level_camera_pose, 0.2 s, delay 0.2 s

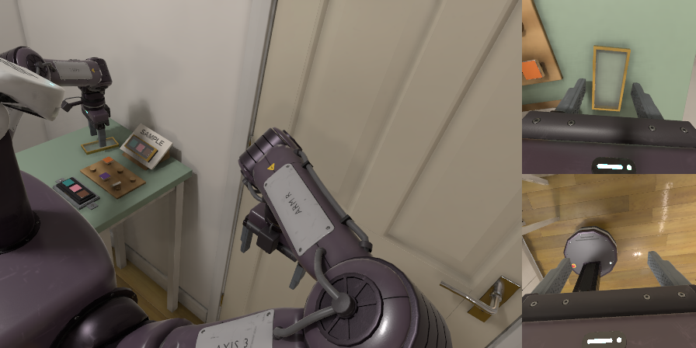R 113 566 450, 0 100 0, 79 0 -61, 110. L -435 763 1060, 0 100 0, -65 0 76, 65. Base. Camera 1663, 10 61 78, 99 -17 0
R528641363500600500579500439110 L391691515500600500435500576065 B500500500

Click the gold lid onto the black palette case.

L392697516500600500435500576065
